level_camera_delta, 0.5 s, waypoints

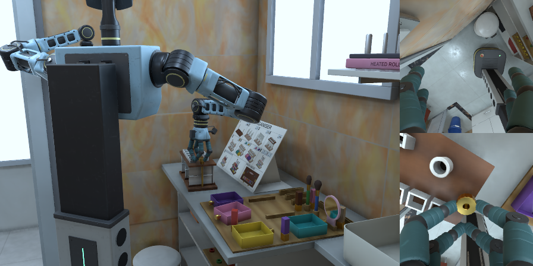R -9 421 1422, -7 100 -6, 65 0 -76, 19, tips 18 -17 130, 19 18 130, -19 2 129, -19 -7 129. L -497 117 1588, 0 100 0, 93 0 -36, 112, tips 19 66 131, 19 -66 131, -19 -66 131, -19 66 131. Base. Camera 568, 0 21 98, 100 1 0

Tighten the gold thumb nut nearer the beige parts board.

R498499504501532499485t501527486i499458471m500465468r500536471 L500500500500500500500 B500500500
